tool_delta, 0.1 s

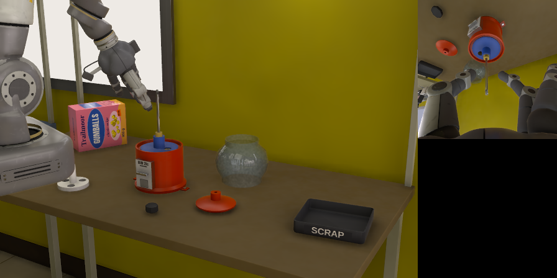R -187 337 1493, 42 88 21, -39 -4 92, 48, tips 0 -37 176, 30 123 159, 0 34 178, -30 121 160. Camera 591, 0 29 96, 100 1 0

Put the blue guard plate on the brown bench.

R516498540501494503501t500499500i500502498m500501500r500503497
